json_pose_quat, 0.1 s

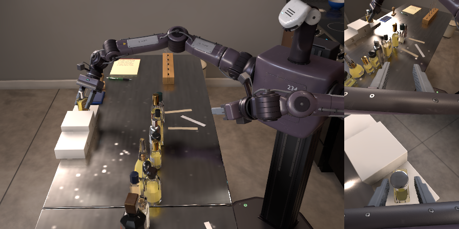R 556 -697 71, 64 14 -75, 21 -98 0, 48. L 440 -55 271, -21 -84 -49, -96 27 -5, 44. Camera 1227 480 855, -61 -58 -54, -69 72 0
{"right": {"position": [0.556, -0.697, 0.071], "rotation": [0.036, -0.931, -0.100, -0.349], "gripper": 0.048}, "left": {"position": [0.440, -0.055, 0.271], "rotation": [0.389, 0.513, -0.695, 0.320], "gripper": 0.044}}

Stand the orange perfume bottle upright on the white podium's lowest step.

{"right": {"position": [0.555, -0.696, 0.071]}}
